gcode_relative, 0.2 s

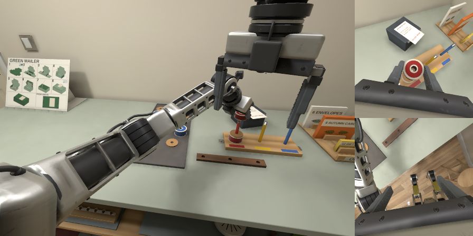R 398 64 321, 0 0 -100, 0 -100 0, 110. L 717 118 150, 66 -24 -71, -34 -94 0, 47. Base. Head 31 31. Camera 117 47 454, 74 44 -51, 52 -86 0

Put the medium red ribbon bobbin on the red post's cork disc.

T2 G91 G1 X0.7 Y0.9 Z-7.1 A0.0 B0.0 C0.0 S41.8
